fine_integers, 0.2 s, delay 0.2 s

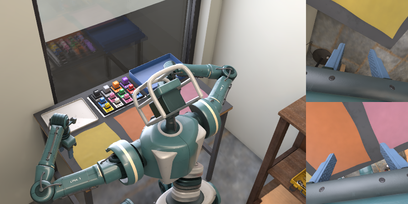R 333 -248 138, 0 0 -100, -29 -96 0, 93. L 334 342 131, 0 1 -100, -96 -27 0, 50. Base. Camera -715 688 1493, 56 -44 -70, -60 -80 3
33261,-24754,13843,31063,-4605,42,9317,33423,34167,13129,-24976,19008,104,5001,0,0,0

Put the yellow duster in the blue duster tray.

33695,-18637,12605,30319,-8298,19,8663,33726,32747,12095,-24479,19599,57,5002,-3,3,2
